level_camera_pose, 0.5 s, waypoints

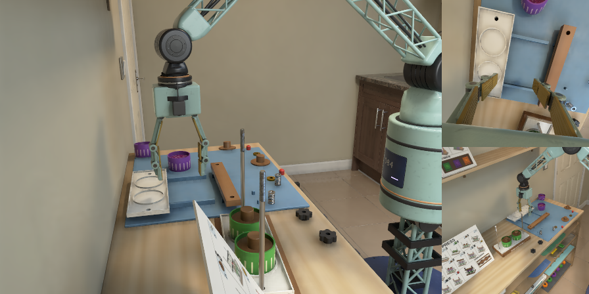R -124 385 951, 0 100 -2, 97 1 23, 105. Camera 486, -1 32 95, 100 3 0
R469596488500600498597501523105

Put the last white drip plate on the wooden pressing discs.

R468601499499600499599501517104
